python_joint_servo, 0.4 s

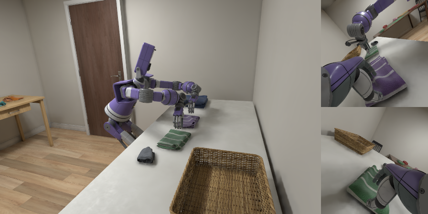R joints 132 41 -108 98 61 -115 144, 558 -305 850, 10 -22 -97, 0 -97 22, 50, tips 15 14 124, 21 79 125, 4 79 125, -13 80 122. L joints 111 36 -76 81 118 -63 -57, 563 33 848, -1 -22 -98, 3 98 -22, 50, tips 15 -14 125, 21 -79 125, 4 -79 125, -13 -80 121. Torso joints 290. Base. Camera 878 -1534 1393, -34 89 -30, 94 34 -5
right.servo_j([2.311, 0.717, -1.883, 1.717, 1.059, -2.006, 2.511])
right.gripper.move(0.050)
right.move_thumb(0.015, 0.014, 0.124)
right.move_index(0.021, 0.079, 0.125)
right.move_middle(0.004, 0.079, 0.125)
right.move_ring(-0.013, 0.080, 0.122)
left.servo_j([1.945, 0.626, -1.322, 1.409, 2.062, -1.103, -0.998])
left.gripper.move(0.050)
left.move_thumb(0.015, -0.014, 0.125)
left.move_index(0.021, -0.079, 0.125)
left.move_middle(0.004, -0.079, 0.125)
left.move_ring(-0.013, -0.080, 0.121)
torso.move(0.290)
base.move(0.000, 0.000, 0.000)

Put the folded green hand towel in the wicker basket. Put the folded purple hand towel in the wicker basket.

right.servo_j([2.332, 0.649, -1.932, 1.614, 1.157, -2.011, 2.598])
left.servo_j([1.941, 0.628, -1.319, 1.411, 2.061, -1.096, -1.005])
left.move_thumb(0.015, -0.014, 0.124)
left.move_middle(0.004, -0.078, 0.125)
torso.move(0.287)
